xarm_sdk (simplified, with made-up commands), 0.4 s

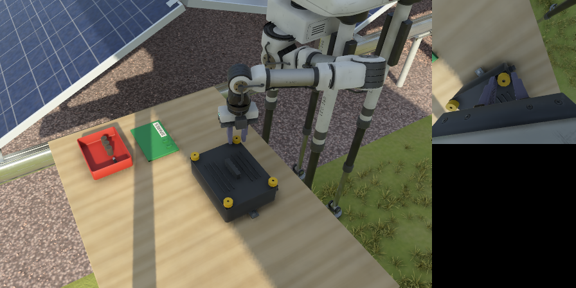R 541 193 86, 0 0 -100, -95 32 0, 32. Base. Camera 1036 902 914, -36 -61 -70, -86 51 0
arm.set_servo_cartesian([541.1, 192.6, 85.8, 180.0, -0.2, -108.9])
arm.set_gripper_position(249)
base.move(0.0, 0.0, 0.0)

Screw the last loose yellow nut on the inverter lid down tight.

arm.set_servo_cartesian([541.0, 192.3, 85.6, 180.0, -0.1, -77.6])
arm.set_gripper_position(117)
base.move(-0.2, 0.1, 0.0)
